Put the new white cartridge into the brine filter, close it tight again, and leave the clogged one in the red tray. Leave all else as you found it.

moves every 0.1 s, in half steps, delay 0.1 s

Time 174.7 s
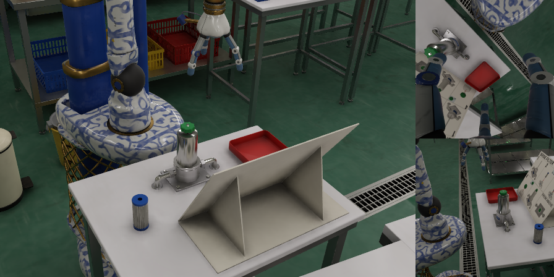C534 R506649568501600499569500572142t500418647i571541647m429541647e436601607

hold
R500496497500504500500t500506500i495497500m505497500
R498492493500514500500t500512500i490494500m510494500
R495494486500536500500t500511500i490494500m510494500
R494498481500560500500t500509499i491495499m509495499
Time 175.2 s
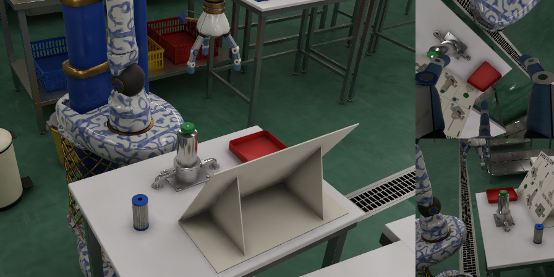C534 R505648566501600499578500562126t500429647i562535647m438535647e437601607

R494502478500582500500t500506500i491495500m509495500
R492506474500598500500t500505500i490495500m510495500
R489508467500606500500t500506500i490494500m510494500
R487510463500608500500t500507500i490494500m510494500
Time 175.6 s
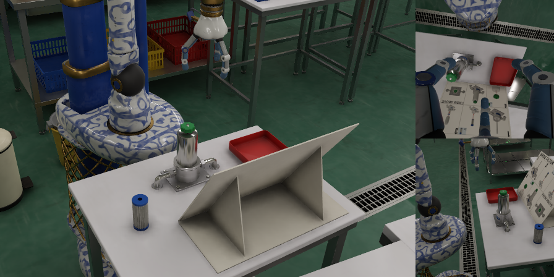C534 R504649562501600500600500505108t500435647i552530647m448530647e437601606

R487512460500608500500t500508500i490494500m510494500
R487512458500608500500t500508500i490494500m510494500
R486512455500606500500t500508500i490494500m510494500
R486514455499606502500t500508500i490494500m510494500
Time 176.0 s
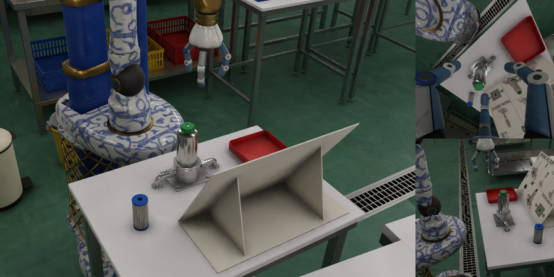C534 R500652551501600500563500423080t500446647i539522647m461522647e440601604

R485514456499608502500t500509500i495497500m505497500
R485514456500608500500t500510500i495497500m505497500
R486514455500608500500t500512500i496498500m504498500
R486514455499606502500t500501500i498499500m502499500
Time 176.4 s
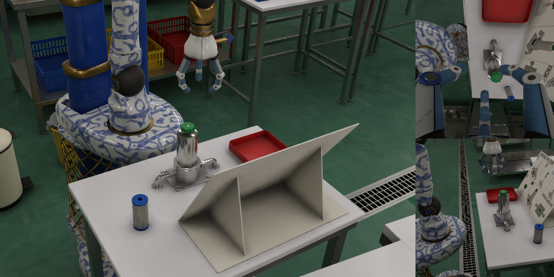C534 R497655541500600501485501401062t500458647i532518647m468518647e443601600

R485514456499606502500t500509498i486492496m514492496
R487512460497608500500t500503500i499500500m501499500
R489514464497608500500t500505500i501501500
R490512470499606502500
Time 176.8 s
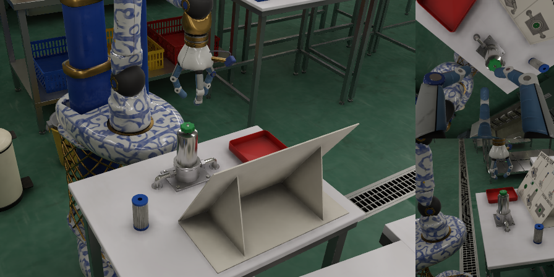C534 R495657533500600500423500436048t500464646i526515646m474515646e445601597

R490512473500594500500
R492512477498576499500t500501500m499501500
R495512484499552502500
R497512490499526502500
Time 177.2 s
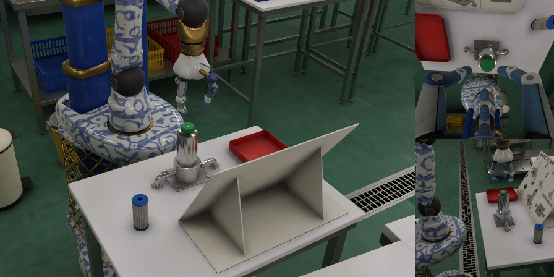C534 R493660527500600500400500496054t500465646i530518646m470517647e447601594

R499510494
hold
R500500500500500500500
hold
hold
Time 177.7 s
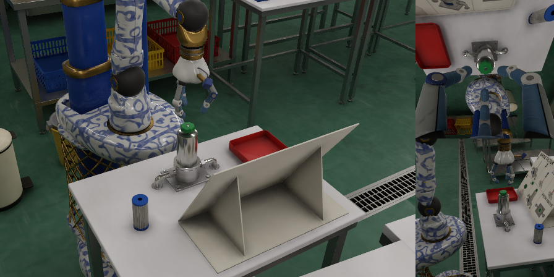C534 R492662526500600500400500504054t500465646i530518646m470517647e448602593

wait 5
R498516503500528500500t500502500i498499500m503498500
R495536504500556500500t500506499i493496498m508496498
R495550504500570500500t500502500i498498500m503498500
R495556504500570500500t500501500
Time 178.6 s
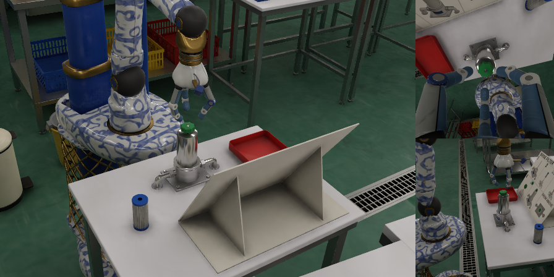C534 R492669527500600500408500538044t500469646i526515645m475515646e447602594

R495546504500550500500i501501501m498501501
R497532500500524500500t500502500i499500500m502499500
R500518500500508500500t500508500i494497500m504498500
Rt500510500i492495500
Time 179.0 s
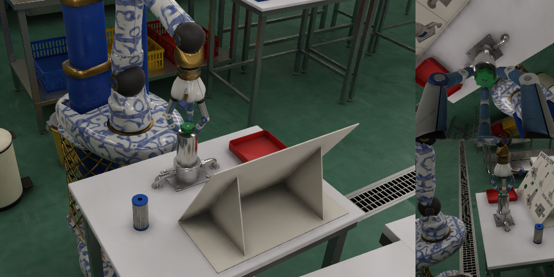C534 R491677527500600501420500559043t500471646i526515646m475514647e447602594

Rt500504500i497498500m504498500
Rt500499500m504498500
R500500500t500505498i494496497m506496497
Rt500517493i479488490m520489490
Rt500523489i472484484m527484483
Rt500522490
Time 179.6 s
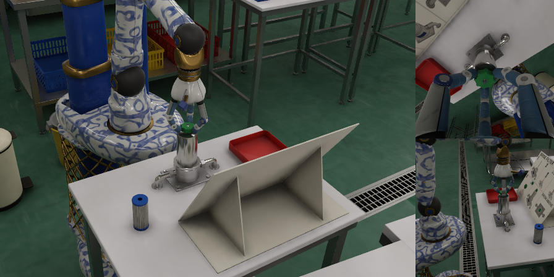C534 R491677527500600501419500559032t500477646i521513646m479513646e447602594

Rm525485485
Ri475484485
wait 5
R500496500500452500500
R500496500500402500500
R500498500498384499500t500522489i473483483m527484483
R500498500500382497500t500525487i470481480m530482480
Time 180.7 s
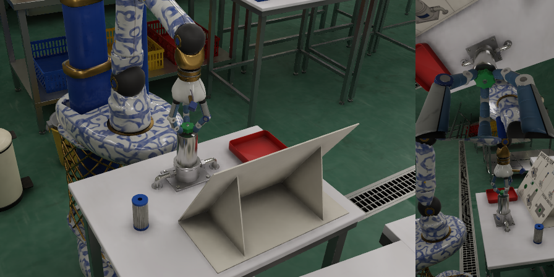C534 R491677527500600500403500526032t500477646i520513646m479512646e447602594

R500496500501384498500t500528485i468479477m533480477
R500496500500384500500t500529484i467478475m534480475
R500496500500382500500
R500496500500382500500
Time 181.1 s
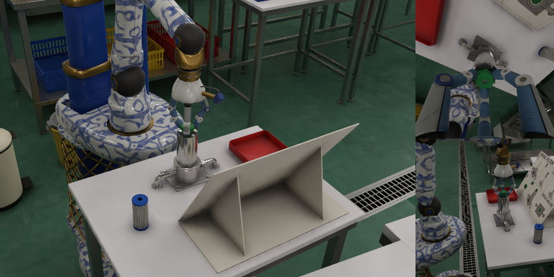C534 R491677527500600500419500441031t500477646i519513645m479512646e447602594

R500496500501384498500
R500496500501384498500
R500496500500382500500
R500496500500382500500
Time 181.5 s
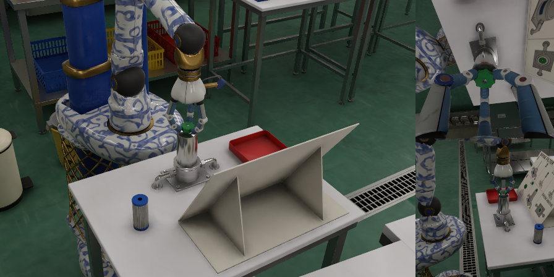C534 R491677527500600500508500400031t500477646i519513645m479512646e447602594

R500496500501384498500
R498496499501384498500
R500496500500384500500
R500496500500384500500
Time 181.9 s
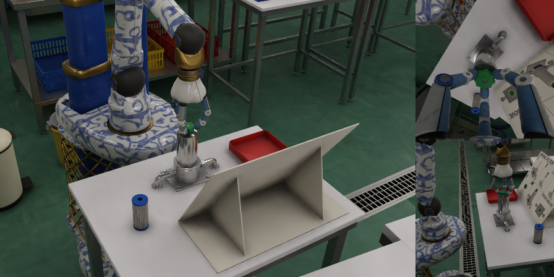C534 R491677527500600500583500444031t500477646i520513645m479512646e447602594

R500496500501384498500
R500496500501382498500
R500496500500382500500
R500496500500384500500t500529483i468477475m534481476
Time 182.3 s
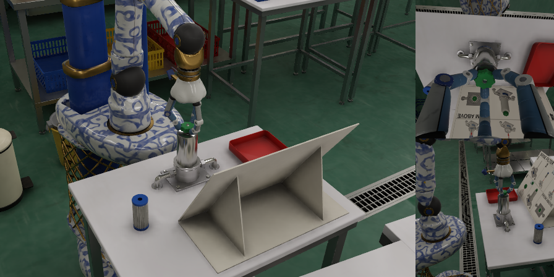C534 R491677527500600500598500519031t500477646i520513646m479512646e447602594

R500496500501384498500
R500496500501382498500t500523488i474482483m527485483
R500496500500382500500t500508497i490493496m510494496
R500496500500392500500t500499500i500501500m499500500
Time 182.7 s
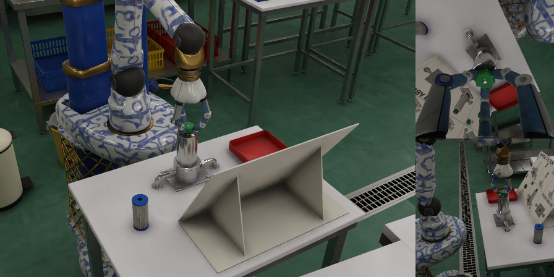C534 R491677527500600500546500589031t500477646i520513646m480512646e447602594

R500498500500434500500t500499500i500501500m499500500
R500498500500486500500t500498500i501500500m499501500
R500498500500546500500t500498499i501500499m499501499
R500500500500594500500t500495500i504501500m496502500
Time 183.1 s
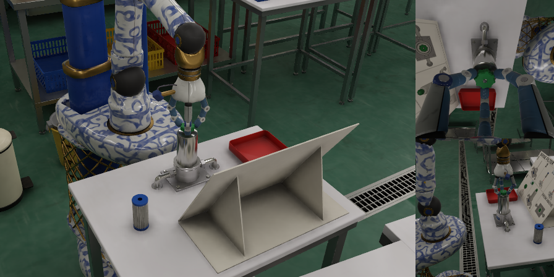C534 R491677527500600500498500600036t500475646i522515647m477513646e447602593

R500500500500614500500t500495500i505502500m495502500
R500500500500616500500t500496501
R499500502499616502500
R500500500499616502500i501500500
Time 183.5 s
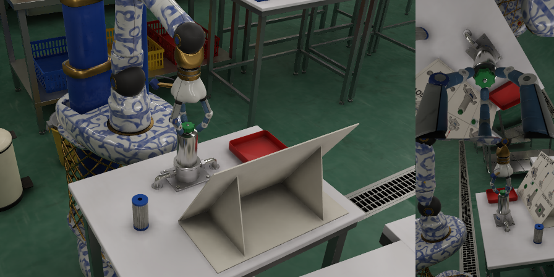C534 R491676527500600500570500571046t500470646i526516646m473515646e447602594

R500500500500618500500t500499500
R500500500500618500500
R500500500500616500500
R500500500500616500500
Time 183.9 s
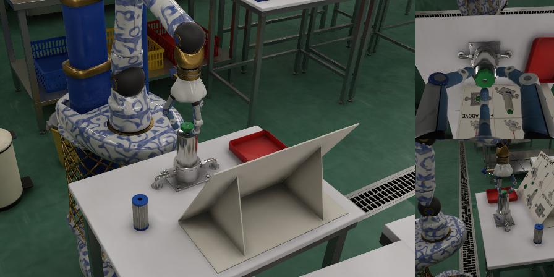C534 R491677527500600500599500489048t500468647i527516646m472516646e447602594

R498500499502616501500
R498498499500616500500
R500498500500616500500
R502500501500616500500
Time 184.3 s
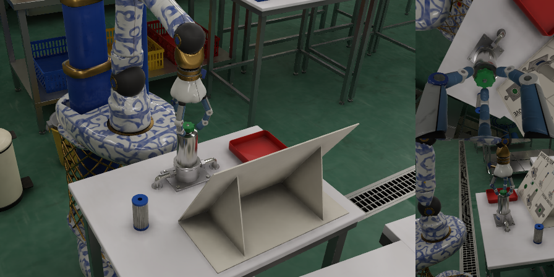C534 R491676527500600500544500410048t500468646i527516646m472516646e447602594

R500500500500616500500
R500500500500618500500
R500500500499618502500
R500500500499616502500
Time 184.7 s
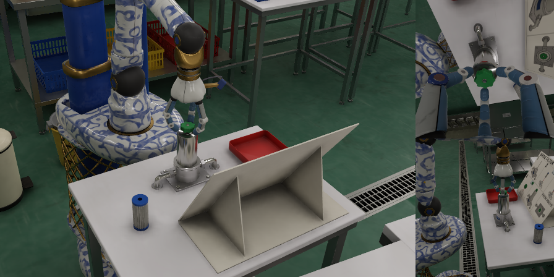C534 R491677527500600500467500406048t500468646i527516646m472516646e447602594

R500498500500616500500
R500498500500616500500
R500500500500616500500
R500500500499616502500t500502500i498498500m502499500
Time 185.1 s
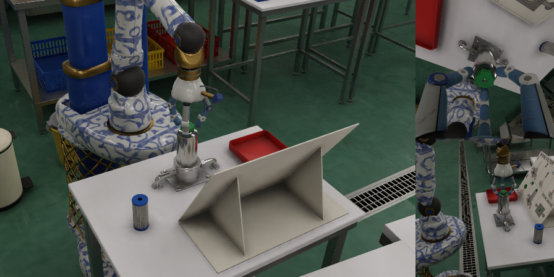C534 R491676527500600500406500467048t500468646i527516646m472516646e447602594

R499500502499616502500t500505500i496497500m504498500
R500500500500608500500
R500500500500566500500t500505500i496498500m504498500
R500500500500514500500t500505500i496498500m504498500
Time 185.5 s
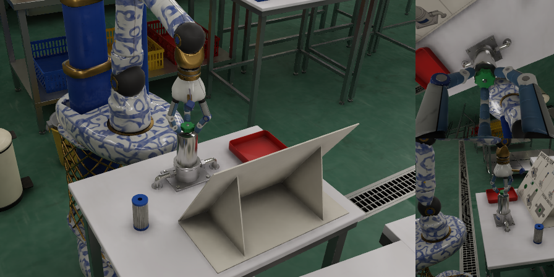C534 R491677527500600500417500556040t500472646i524514646m475514646e447602594

R500498500500454500500i499500500m504498500
R500498500500406500500t500504498i493496497m505497498
R500500500500386500500t500513494i484490492m515491493
R499500502500384500500t500520490i476485486m524486486
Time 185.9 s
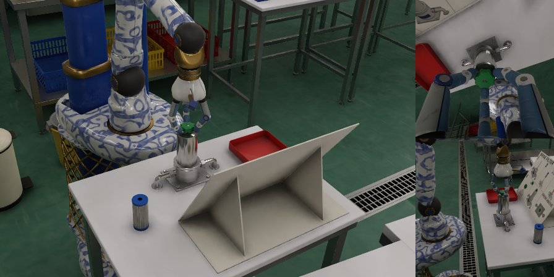C534 R491676527500600500403500526035t500475647i522513646m478513647e447602594

R499498502501384498500t500522489i474485484m526485484
R499498502501382498500t500522489i474485484m527485484
R499498502500382500500m526485484
R497498500500384500500i473486484
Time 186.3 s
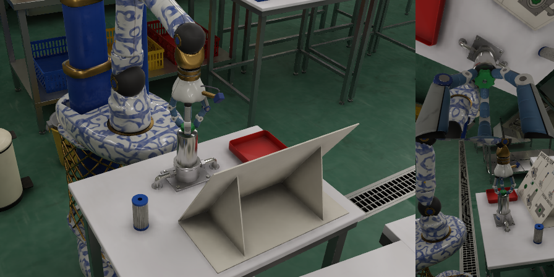C534 R491677527500600500420500440031t500476646i521511645m479512645e447602594

R498498499501384498500
R498498499501384498500
R498498499500382500500
R498498499500382500500
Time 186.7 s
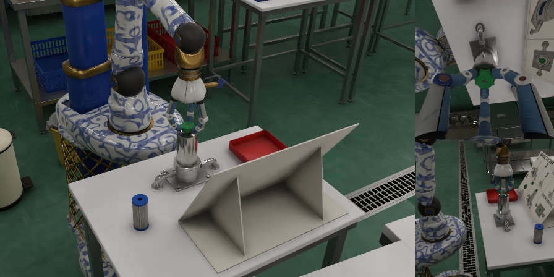C534 R491677527500600500496500400031t500476646i520511645m479512645e447602594

R498498499501384498500
R498498499501384498500
R498498499500384500500
R500498497500384500500
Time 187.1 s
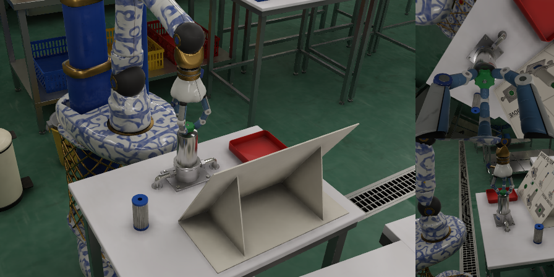C534 R491677528500600500583500444031t500476646i520511645m479512645e447601594

R501498498500384500500
R501498498500382500500
R501498498501382498500
R501498498501384498500
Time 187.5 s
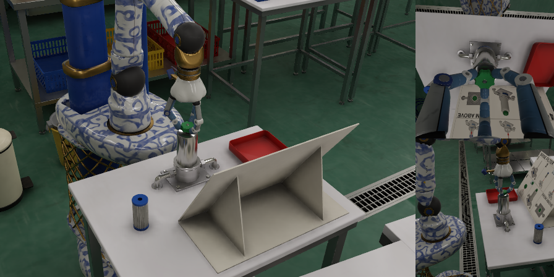C534 R491677528500600500598500519031t500476646i521511645m479512645e447602594

R501498498500384500500t500522489m526484483
R501498498500384500500t500517492i479489489m520487488
R500498500500382500500t500506498i492496497m507495497
R500498500500390500500t500499500i501500500m500501500
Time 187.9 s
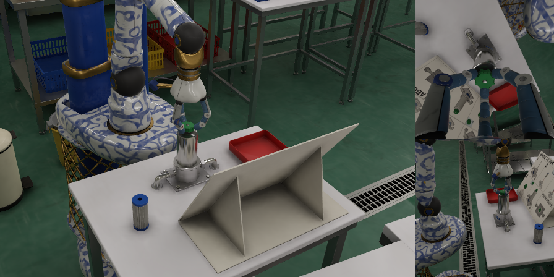C534 R491676527500600500536500593032t500476646i521511646m479512645e447602594

R502498501500434500500t500499500i501500500m499501500
R502498501500478500500t500498500i502500500m499501500
Rt500498500i501501500m499501500
R500500500t500497500i503502500m497502500
